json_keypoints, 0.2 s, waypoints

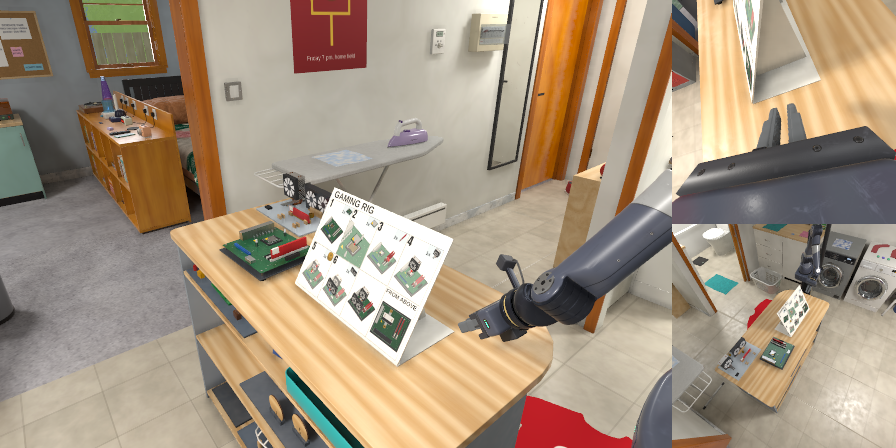R 468 157 131, 70 -13 -70, -19 -98 0, 13. Base. Camera 158 813 666, 66 -63 -42, -70 -72 -2
{"arm": {"points": [384.4, 172.5, 215.5, 471.5, 172.9, 131.3, 465.4, 140.9, 131.2]}, "base": [0.0, 0.0, 0.000]}

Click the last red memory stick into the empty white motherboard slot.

{"arm": {"points": [384.7, 172.6, 215.4, 471.7, 173.1, 131.2, 465.7, 141.1, 131.0]}, "base": [10.3, -31.5, 0.041]}
